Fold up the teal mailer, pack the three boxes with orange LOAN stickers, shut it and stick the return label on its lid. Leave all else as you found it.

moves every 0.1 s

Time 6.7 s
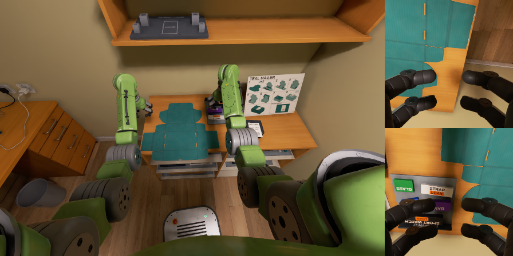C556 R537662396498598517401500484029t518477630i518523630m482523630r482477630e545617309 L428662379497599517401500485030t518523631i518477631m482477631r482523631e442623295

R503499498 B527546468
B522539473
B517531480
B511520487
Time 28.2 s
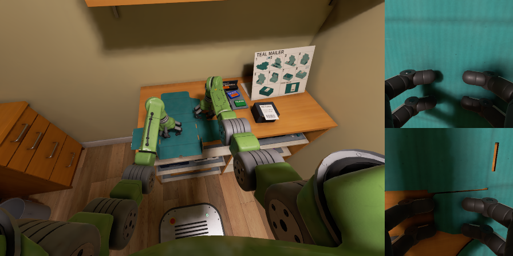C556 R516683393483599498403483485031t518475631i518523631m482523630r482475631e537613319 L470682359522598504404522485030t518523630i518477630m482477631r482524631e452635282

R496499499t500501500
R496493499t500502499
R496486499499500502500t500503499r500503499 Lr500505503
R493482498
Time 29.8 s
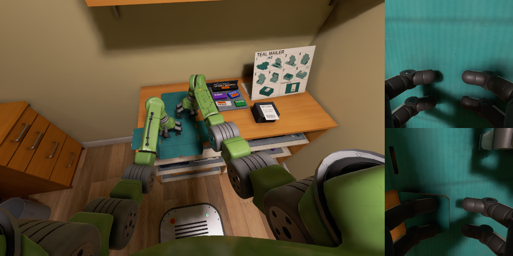C556 R487676388472596500405472484029t518478632i518523631m482523630r482478631e528615315 L471682359522598504404522485030t518522631i518477630m482477631r482523631e452635282

R492522499t500498501 Lt500507505r500504503
R497514500t500498500
R499505500
R499504500500500501500 Lt500507505
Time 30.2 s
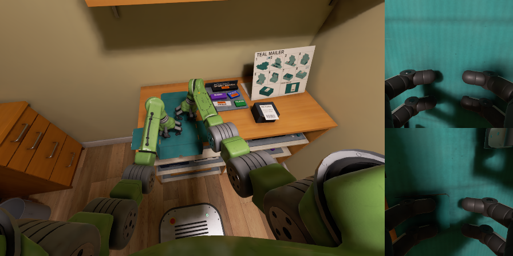C556 R486680388471596501405472484030t518477630i518523631m482523630r482477631e527616315 L471682360522597504404522485030t518523631i518477630m482477631r482523631e452635282

hold
hold
R504486499498500499500
R510469498496500497500
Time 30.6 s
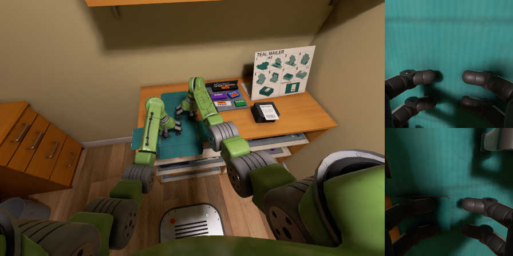C556 R486678388471596499405472485030t518476631i518523631m482523630r482477631e527615315 L471682359522597504404522485030t518523631i518477630m482477631r482523631e452635282

R516459496498500495500 Lt500508505
R521462493501500492500t500501500
R523473497505501489500t500501499
R523485503508501487500
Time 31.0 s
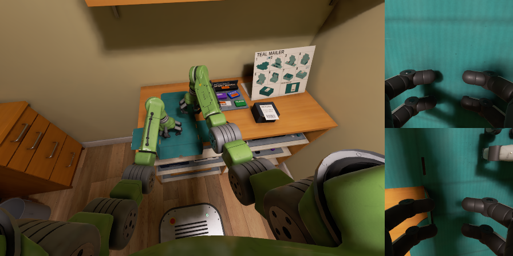C556 R496662387484599504402485485030t518476631i518523631m482523630r482477631e528614313 L471682359522597504404522485030t518523631i518477630m482477631r482524631e452635282

R523502508507500488500
R522516510505500491500
R514525507 Lr500503502
R506525503
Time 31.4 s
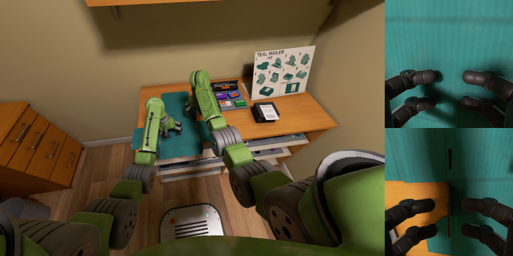C556 R504669390495599510401496484030t518477631i518523631m482523630r482477631e529617311 L471682359522598504404522485030t518523631i518477630m482477631r482524631e452635282

R501515501
hold
R499501500
hold
Rt500501505i500494503m500494503r500506503 Lr500502502
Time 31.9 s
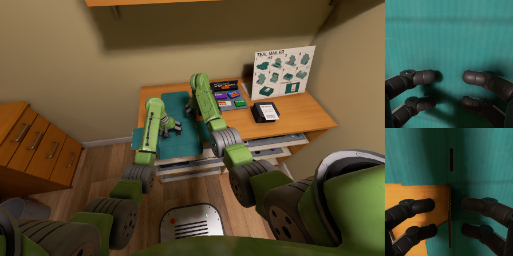C556 R504672390495599510401496484030t518477631i518523631m482523631r482477631e529619310 L471682359522598504404522485030t518523631i518477630m482477631r482524631e452635282

Ri500495503
Ri500497503m500494503r500506503
Rt500500502i500501503m500494502r500506502
Rt500499502i500503504m500493502r500507501
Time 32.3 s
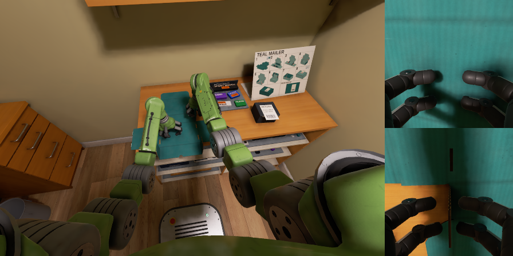C556 R504672390495599510401496484026t518477636i518520634m482517634r482483634e529619310 L471682359522598504404522485030t518523631i518477630m482477631r482523631e452635282

Ri500503504m500492501r500508500
Ri500503504m500491499r500509499
Rt500499501i500504503m500490497r500509497
Rt500499501i500504503m500490496r500509497
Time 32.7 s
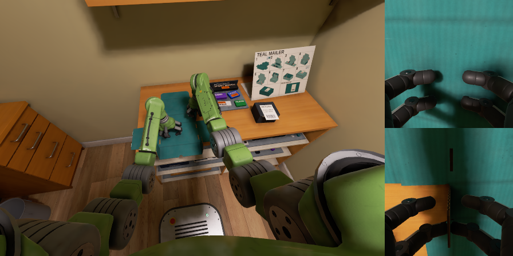C556 R504672390495599510401496484031t518476637i518524639m482508635r482492634e529619310 L471682359522598504404522485030t518523631i518477630m482477631r482523631e452635282

Rt500499501i500505503m500490496r500510496
Rt500499501i500504503m500490495
Rt500499501i500504503
Ri500504503 Lr500501502
Ri500505503
